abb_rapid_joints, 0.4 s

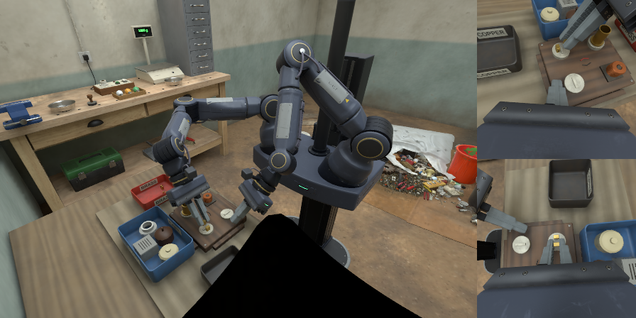R joints 34 76 73 83 118 -66 -49, 548 -50 72, 0 57 -82, 100 0 0, 11. L joints 107 -70 122 125 143 35 65, 466 1 49, 63 -26 -73, -38 -93 0, 0. Torso joints 509. Base. Camera 816 380 591, -59 -60 -54, -71 71 -2
T_ROB_R: MoveAbsJ [33.9,75.9,73.4,82.7,117.7,-66.1,-48.7], vmax, fine, tool0;
T_ROB_R: g_MoveTo 10.9;
T_ROB_L: MoveAbsJ [107.2,-70.0,122.4,124.9,143.1,34.8,64.6], vmax, fine, tool0;
T_ROB_L: g_MoveTo 0.0;
Set_torso [509.2];
Set_base [0.0,0.0,0.0];

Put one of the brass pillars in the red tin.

T_ROB_R: MoveAbsJ [34.8,74.2,74.4,83.2,118.4,-66.7,-48.1], vmax, fine, tool0;
T_ROB_R: g_MoveTo 0.1;
T_ROB_L: MoveAbsJ [107.8,-70.3,123.2,124.4,142.4,33.9,65.1], vmax, fine, tool0;
Set_base [0.1,0.0,0.0];
